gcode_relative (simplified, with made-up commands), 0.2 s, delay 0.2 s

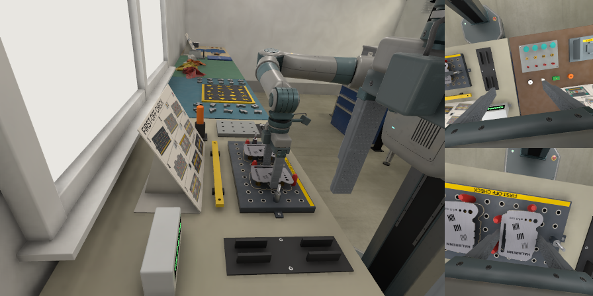R 513 -52 30, 0 0 -100, 0 100 0, 99. L 570 431 313, 0 0 -100, 0 100 0, 128. Base. Camera 746 581 485, -9 -87 -49, -100 7 6

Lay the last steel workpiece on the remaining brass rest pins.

T1 G91 G1 X-0.1 Y0.1 Z-0.9 A0.0 B0.0 C0.0 S110.8
